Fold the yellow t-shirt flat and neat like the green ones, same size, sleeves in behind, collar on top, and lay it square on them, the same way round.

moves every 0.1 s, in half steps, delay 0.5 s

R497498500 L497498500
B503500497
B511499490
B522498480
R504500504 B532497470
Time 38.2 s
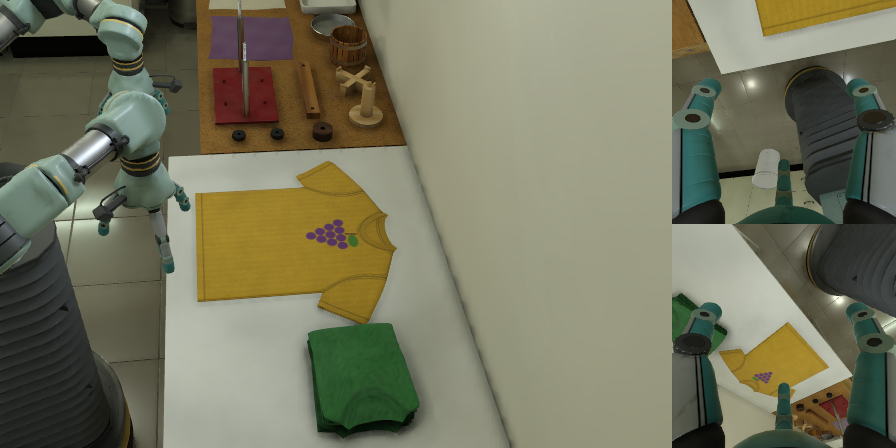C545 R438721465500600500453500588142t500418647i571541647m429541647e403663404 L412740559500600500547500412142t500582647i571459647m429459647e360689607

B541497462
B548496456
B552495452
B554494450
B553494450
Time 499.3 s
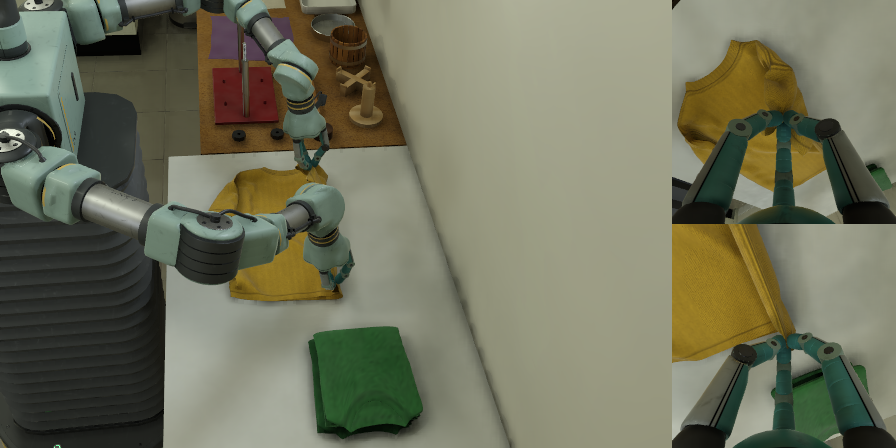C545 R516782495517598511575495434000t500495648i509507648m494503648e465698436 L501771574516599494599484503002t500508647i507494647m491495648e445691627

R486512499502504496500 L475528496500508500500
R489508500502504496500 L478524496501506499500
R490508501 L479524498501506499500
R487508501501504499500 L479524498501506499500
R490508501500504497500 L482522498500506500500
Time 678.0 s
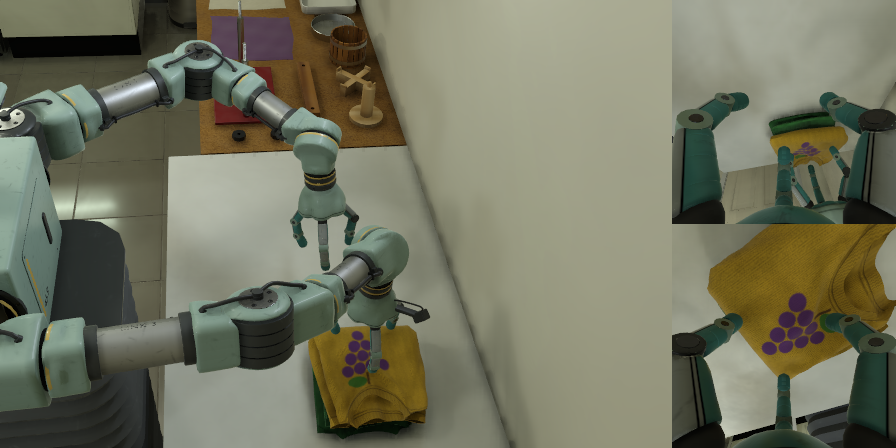C545 R533771451500600499422500437104t500441647i552530647m448530647e487695399 L513762499512597480586500551090t500553647i545474647m454474646e446694548

L499496493
hold
hold
hold
R496506501
R497514506
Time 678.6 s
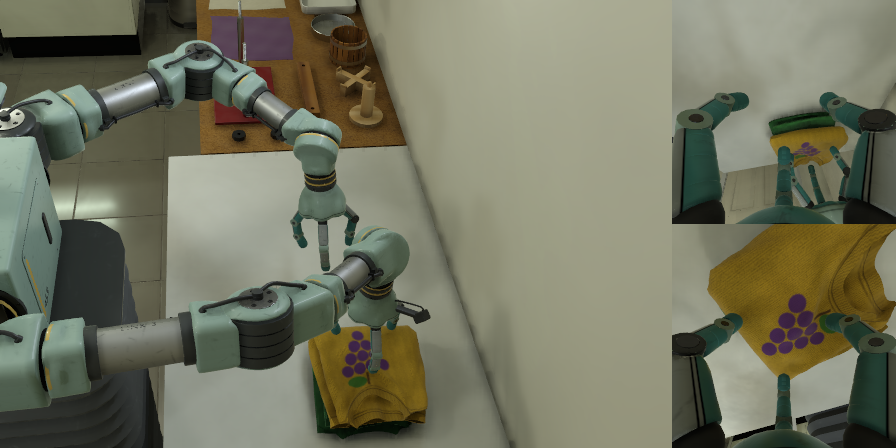C545 R533771451500600499422500437104t500441647i552530647m448530647e487695400 L513762499512597481586500551090t500553647i545474647m454474646e447694547

R497518506
R497512503
R497510500
R496510498
R496512496
R496512496
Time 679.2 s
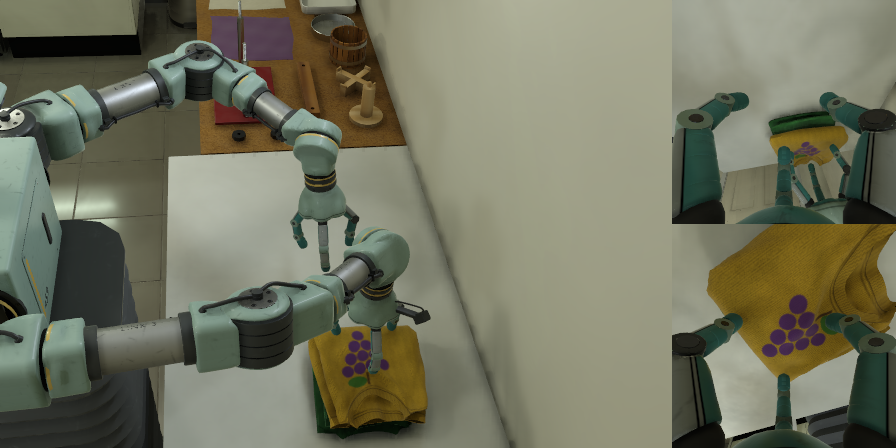C545 R533773452500600499422500437104t500441647i552530647m448530647e486697401 L513762499512597481586500551090t500553647i545474647m454474646e447694547

R496512496
R496512498
R496512498
R494512497
R496510496
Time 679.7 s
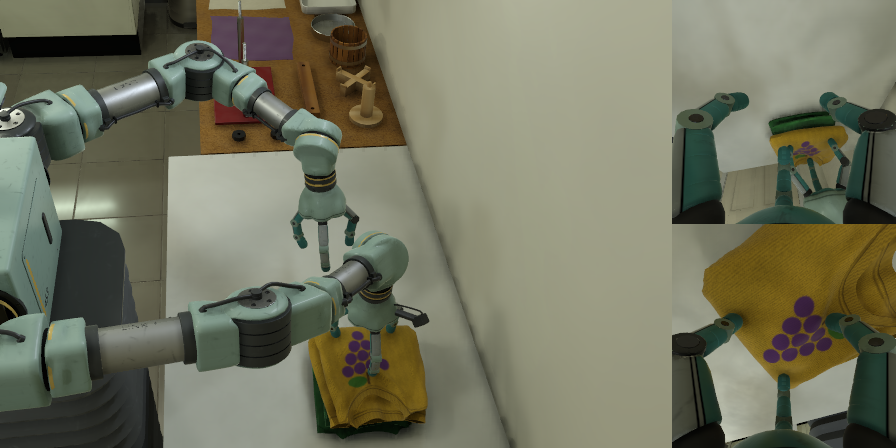C545 R533776452500600499422500437104t500441647i552530647m448530647e486699402 L513762499512597481586500551090t500553647i545474647m454474646e447694547

R496508496
Rt500499500
hold
Rm501500500
hold
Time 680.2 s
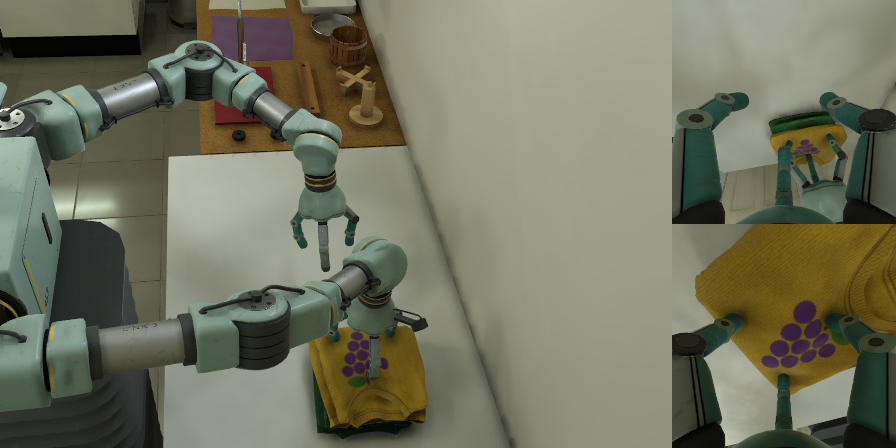C545 R533780453500600499422500437104t500441647i552530647m448530647e485702403 L513762499512597481586500551090t500553647i545474647m454474646e447694547

hold
hold
R496502496
R496504496
R496506496t500499499
R496506496
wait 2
R494502497500500500500
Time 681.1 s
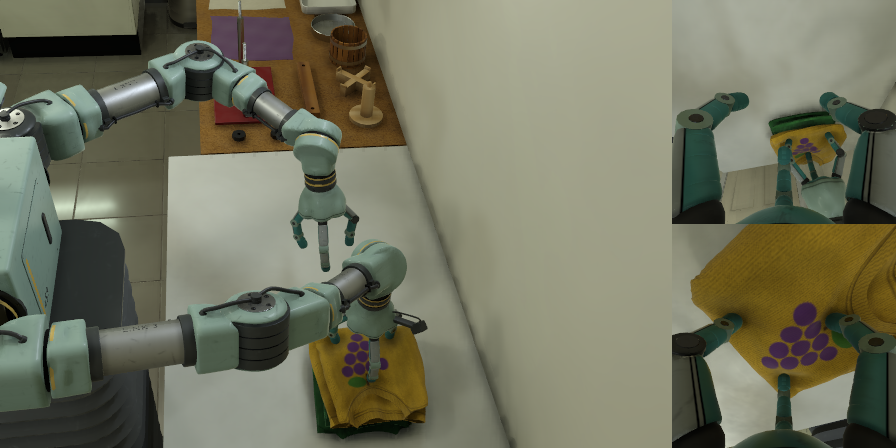C545 R533781453500600500422500437104t500440647i552530647m448530647e485703403 L513762499512597481586500551090t500553647i545474647m454474646e447694547

Ri500501499
Rt500500501m501501500
hold
Ri501501500
hold
hold
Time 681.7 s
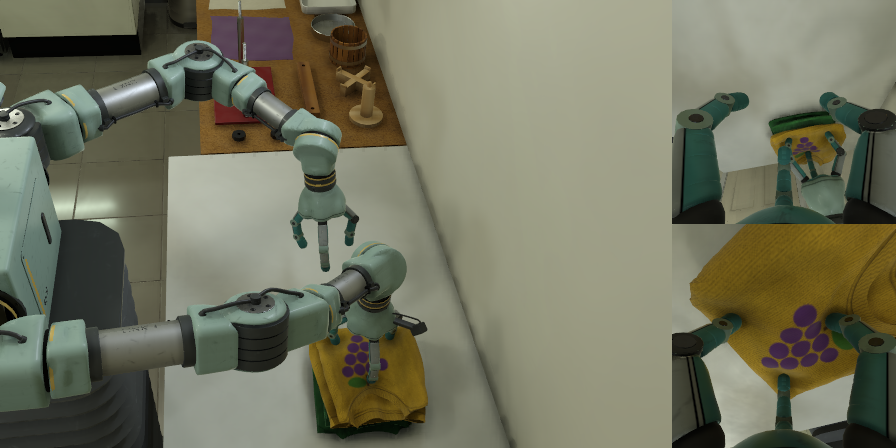C545 R533781453500600500422500437104t500440646i552530647m448530646e485703403 L513762499512597481586500551090t500553647i545474647m454474646e447694547

R496500496
R496496496
R496490496m500500501
R494486497i500500501
R496482496
R496480496t500499500
R496480496i499499500
R494480497t500500499
R494478497t500503500i497498500m502498500
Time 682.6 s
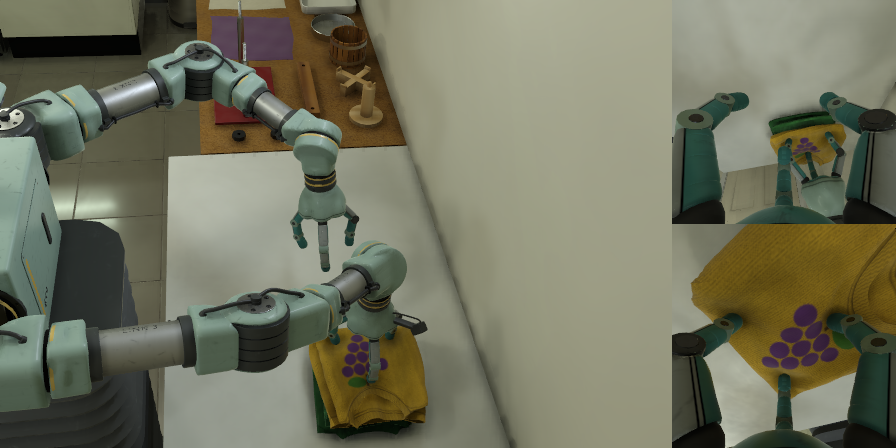C545 R533781453500600500422500437104t500440647i552531646m448530647e485702403 L513762499512597481586500551090t500553647i545474647m454474646e447694547

R494476497t500501500i500500499m500500499
R497478497
R497480497t500499500i501501500
R496482496m499500500
R494482497
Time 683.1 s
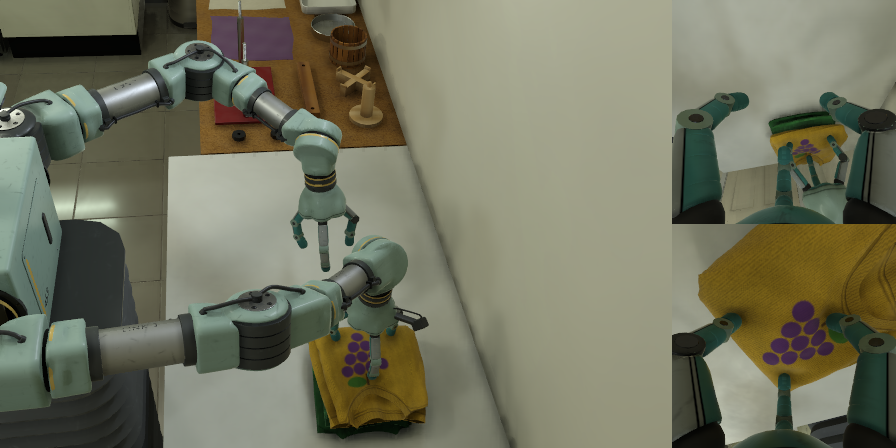C545 R533777452500600500422500437104t500440646i552530647m448530647e486699402 L513762499512597481586500551090t500553647i545474647m454474646e447694547

R496484496
R497486497
R496490496
hold
R494496497
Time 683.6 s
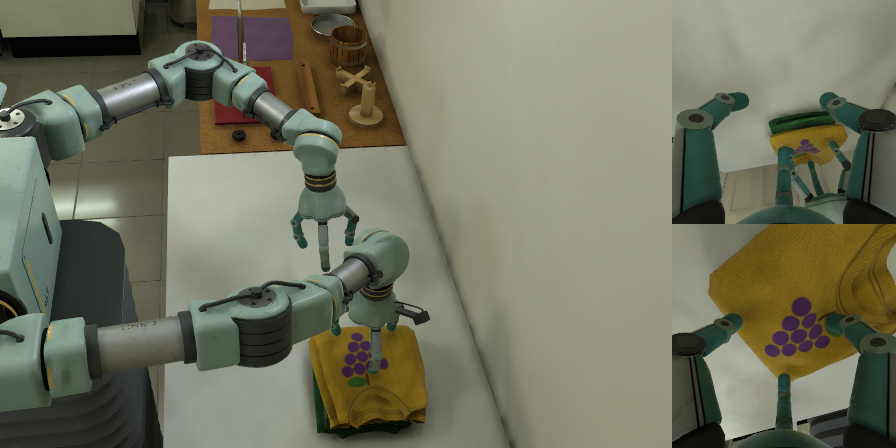C545 R533773453500600500422500437104t500440647i552530647m448530646e486697401 L513762499512597481586500551090t500553647i545474647m454474646e447694547

hold
hold
R489502500
R482508501
R476514503
